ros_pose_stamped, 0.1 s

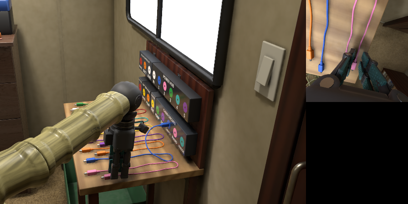R 442 -588 787, -8 3 -100, -39 -92 0, 21. Camera -18 -1250 1366, 60 69 -41, 76 -65 4
pose: {position: {x: 0.4419, y: -0.5882, z: 0.7870}, orientation: {x: -0.980, y: 0.197, z: 0.042, w: 0.007}}
gripper: {position: 0.0211}

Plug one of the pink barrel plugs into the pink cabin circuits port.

pose: {position: {x: 0.4418, y: -0.5882, z: 0.7807}, orientation: {x: -0.980, y: 0.197, z: 0.041, w: 0.007}}
